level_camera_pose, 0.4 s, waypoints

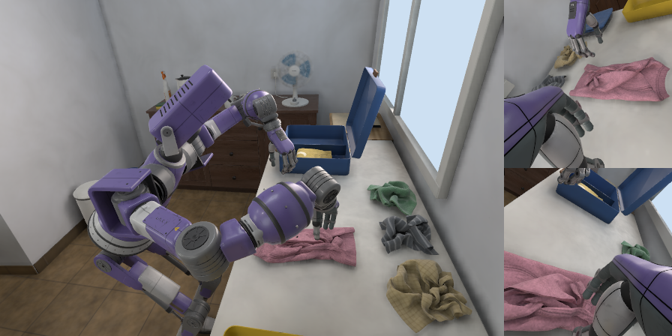R 150 572 633, -4 100 -9, 43 9 90, 40, tips 15 19 124, 21 74 125, 4 74 125, -12 75 122. L 59 520 918, -9 99 11, -64 -14 76, 40, tips 15 -19 124, 21 -74 125, 4 -74 125, -12 -75 122. Base. Camera 690, -4 49 87, 100 7 0
R538643408496600491543509590040t500500500i500500500m500500500r500500500 L515630479491599511436486576040t500500500i500500500m500500500r500500500 B500500500

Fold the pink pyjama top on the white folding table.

R506632392490599493579513560040r500501500 L505632468491599511433486573040
